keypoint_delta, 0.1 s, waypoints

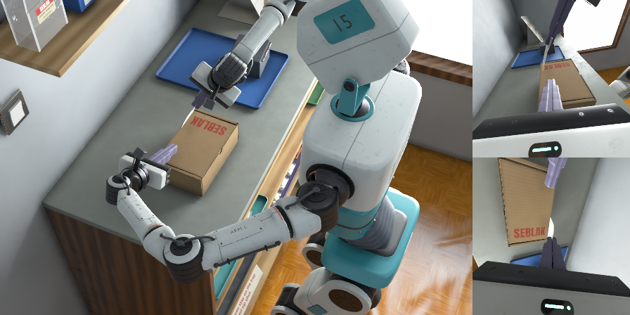R -122 1266 1247, -38 84 38, -77 -52 37, 0. L -193 1335 1133, 42 38 83, 89 0 -45, 0. Base. Camera 2309, -1 77 64, 100 1 0

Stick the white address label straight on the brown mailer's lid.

R479500469500500501507505497 L499499499 B500500500
